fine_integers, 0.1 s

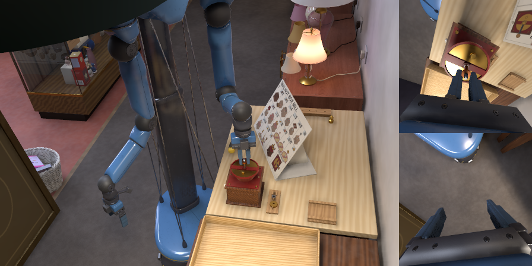R 132 -449 702, 0 0 -100, 98 22 0, 94. L 449 54 1001, 14 -9 -99, 51 86 -1, 19. Base. Camera 1445 -656 2111, -70 37 -61, 53 84 -10
13177,-44903,70158,19596,24523,-35,9400,44914,5383,100081,7905,28731,-770,1919,0,0,0

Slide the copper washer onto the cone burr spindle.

13172,-44891,70165,19596,24523,-36,9400,44924,5379,99535,7902,28723,-770,5,5,4,1
